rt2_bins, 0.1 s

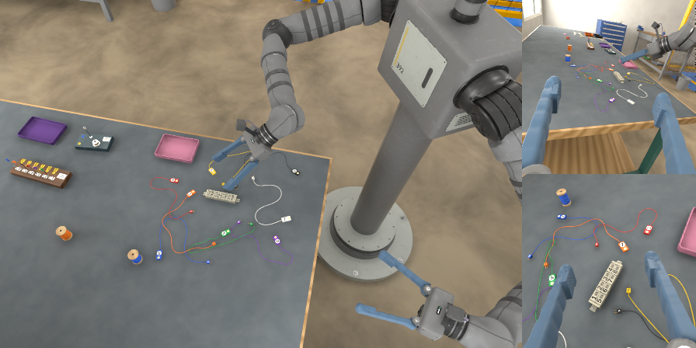R 666 2 115, 80 4 -60, 6 -100 0, 95. L 425 453 187, 65 -76 -7, -76 -65 2, 124. Camera 730 610 1016, -16 -52 -84, -95 31 -2

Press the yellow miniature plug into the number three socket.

0 128 123 114 127 118 118 142 128 128 128 128 128 128 0
